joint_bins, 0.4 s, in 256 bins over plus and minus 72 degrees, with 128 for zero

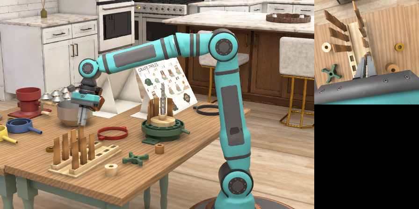R joints -20 3 103 18 66 111, 651 285 153, 4 32 -95, 99 -13 0, 6. Camera -358 1987 798, 35 -89 -28, -93 -37 0

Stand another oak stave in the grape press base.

133 123 121 128 144 117 0
